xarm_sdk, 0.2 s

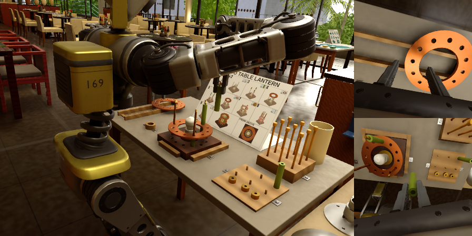R 350 -130 1039, 0 0 -100, 37 -93 0, 17. L 462 400 834, 0 0 -100, 100 3 0, 61. Base. Camera -325 -745 1297, 58 72 -38, 79 -61 7
right.set_servo_cartesian([350.1, -129.6, 1038.6, 179.9, -0.2, 21.5])
right.set_gripper_position(131)
left.set_servo_cartesian([462.3, 400.2, 833.7, -179.8, -0.1, 91.4])
left.set_gripper_position(468)
base.move(0.0, 0.0, 0.0)

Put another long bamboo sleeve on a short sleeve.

right.set_servo_cartesian([336.0, -82.1, 1059.6, 180.2, -0.2, 21.5])
right.set_gripper_position(0)
left.set_servo_cartesian([462.3, 400.3, 833.5, -179.7, 0.0, 91.6])
base.move(0.1, 0.0, 0.0)
